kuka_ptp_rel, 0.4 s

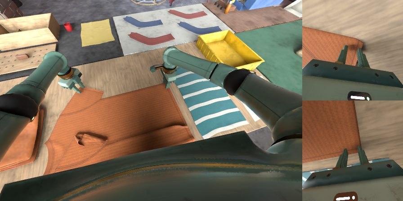R joints 58 26 -68 70 89 -99 -26, 528 -191 824, -1 1 -100, 99 10 0, 30. L joints 63 19 -47 31 77 -94 -84, 599 322 822, 0 0 -100, 90 -44 0, 30. Torso joints 372. Base. Camera 119 -13 1391, 48 -10 -87, -20 -98 0

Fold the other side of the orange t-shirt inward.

R: PTP_REL {A1 -0.68, A2 -0.81, A3 -0.05, A4 -1.83, A5 -1.30, A6 1.62, A7 -1.49}
L: PTP_REL {A1 -0.06, A2 -0.88, A3 -0.16, A4 -2.71, A5 -0.89, A6 2.44, A7 -2.19}
